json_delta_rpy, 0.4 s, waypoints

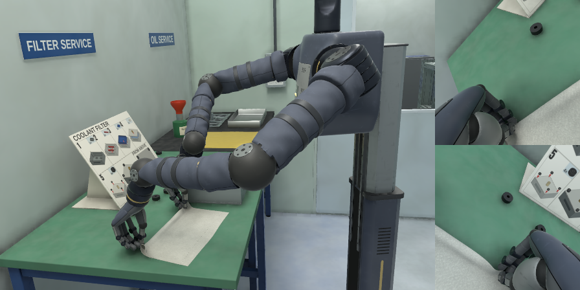R 507 -46 875, -21 10 -97, 88 -42 -23, 0, tips 14 38 125, 21 51 126, 4 51 125, -13 49 122, -28 51 109. L 610 164 875, -20 10 -97, -87 43 23, 0, tips 15 -45 123, 21 -53 126, 4 -46 124, -13 -49 122, -28 -51 109. Base. Camera 397 1051 1396, -2 -96 -28, -100 4 -6

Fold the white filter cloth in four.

{"right": {"position": {"x": 0.0, "y": 0.5, "z": 0.3}, "grip": 0.28, "thumb": {"thumb_x": 1.1, "thumb_y": -12.1, "thumb_z": -0.3}, "index": {"index_x": 0.0, "index_y": 16.5, "index_z": -1.0}, "middle": {"middle_x": -0.2, "middle_y": 16.5, "middle_z": -0.3}, "ring": {"ring_x": 0.7, "ring_y": 18.8, "ring_z": 0.3}, "little": {"little_x": -0.4, "little_y": 18.0, "little_z": 0.1}}, "left": {"position": {"x": -0.2, "y": 0.3, "z": 0.2}, "grip": 0.27, "thumb": {"thumb_x": 0.5, "thumb_y": 18.4, "thumb_z": 1.8}, "index": {"index_x": -0.1, "index_y": -14.3, "index_z": -0.1}, "middle": {"middle_x": 0.6, "middle_y": -20.9, "middle_z": 1.6}, "ring": {"ring_x": 0.1, "ring_y": -18.7, "ring_z": 0.0}, "little": {"little_x": -0.2, "little_y": -17.6, "little_z": 0.1}}, "base": {"forward": -0.1, "left": 0.0, "turn_left": 0.0}}
